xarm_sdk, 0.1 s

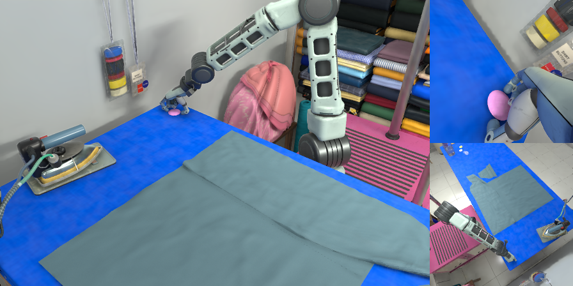R 451 -572 -1, 0 0 -100, 36 -93 0, 31, tips 12 9 92, 13 70 92, 5 37 62, -8 34 56, -18 33 50. Camera 1342 361 742, -63 -53 -56, -64 77 0
arm.set_servo_cartesian([450.8, -572.5, -0.8, 179.8, 0.1, 20.8])
arm.set_gripper_position(332)
arm.move_thumb(12.4, 9.2, 91.7)
arm.move_index(12.5, 69.9, 92.2)
arm.move_middle(5.1, 36.6, 62.2)
arm.move_ring(-8.1, 33.5, 55.7)
arm.move_little(-17.8, 33.0, 50.3)

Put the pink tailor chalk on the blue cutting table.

arm.set_servo_cartesian([450.4, -572.1, -1.8, 179.8, 0.1, 20.8])
arm.set_gripper_position(297)
arm.move_thumb(13.3, 12.2, 90.7)
arm.move_index(13.5, 66.4, 91.3)
arm.move_middle(5.1, 36.6, 62.3)
arm.move_ring(-8.1, 33.4, 55.9)
arm.move_little(-17.6, 33.0, 50.4)
